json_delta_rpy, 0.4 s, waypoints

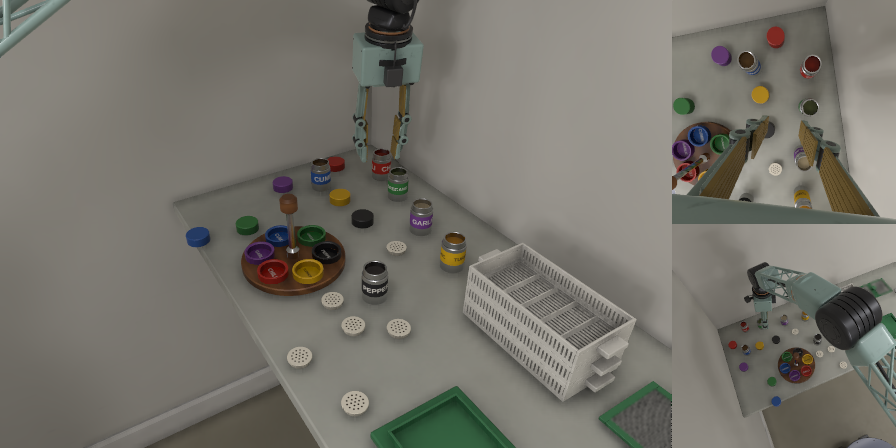R 1011 297 161, 1 10 -100, 95 -32 -2, 60. Camera 406 -578 694, 40 72 -57, 86 -50 -3

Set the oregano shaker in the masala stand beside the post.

{"arm": {"position": {"x": 64.4, "y": 16.7, "z": -37.3}, "rotation": {"roll": 1.9, "pitch": -2.2, "yaw": -1.4}}}
